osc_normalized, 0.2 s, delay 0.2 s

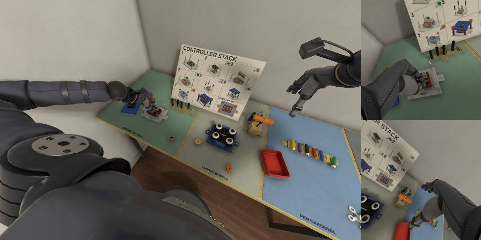R 524 -158 1093, 0 0 -100, 100 0 0, 96, tips 15 -12 123, 21 106 124, 4 106 125, -13 107 122, -28 104 102. L 432 358 879, 2 -29 -96, -98 -21 5, 0, tips 13 -40 124, 16 -56 125, 7 -45 64, -10 -42 57, -22 -41 52. Head 27 53. Camera 116 34 1361, 53 27 -80, 45 -89 0

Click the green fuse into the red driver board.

[0.000, 0.000, 0.000, 0.000, 0.000, 0.000, -1.00, 0.000, 0.000, 0.000, 0.000, 0.000, 0.000, 0.000, 0.000, 0.000, 0.000, 0.000, 0.000, 0.000, 0.000, 0.000, -0.005, 0.000, -0.006, 0.054, -0.001, 0.000, 1.00, 0.000, 0.000, 0.000, 0.000, 0.000, 0.000, 0.000, 0.000, 0.000, 0.000, 0.000, 0.000, 0.000, 0.000, 0.000, 0.000, 0.000]
